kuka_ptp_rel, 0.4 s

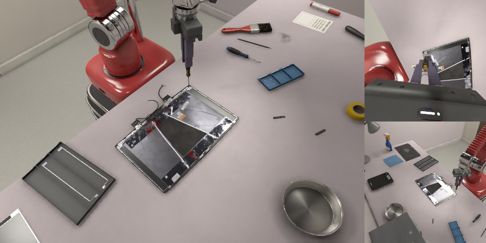R joints -12 -12 130 -2 64 131, 340 61 141, -2 -4 -100, 88 -47 0, 17. Camera 797 -412 720, -43 39 -82, 74 67 -6

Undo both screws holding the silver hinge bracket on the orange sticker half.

PTP_REL {A1 0.82, A2 0.64, A3 0.10, A4 1.11, A5 -0.02, A6 30.09}
GRIP(8.2)
